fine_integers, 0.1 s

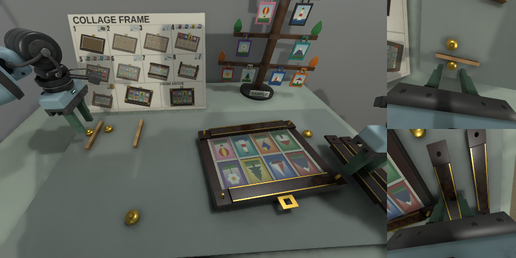R 403 -417 48, 1 0 -100, -11 -99 0, 30. L 634 276 56, 0 -1 -100, -100 6 0, 40. Base. Camera 252 -10 372, 71 -8 -70, -11 -99 0
40339,-41750,4798,31358,-1733,93,3012,63447,27624,5595,21468,-22874,64,4027,0,0,0

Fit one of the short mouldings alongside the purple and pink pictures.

40732,-40084,8898,31365,-1596,93,2529,63429,27628,5618,21468,-22872,71,4027,-2,9,4
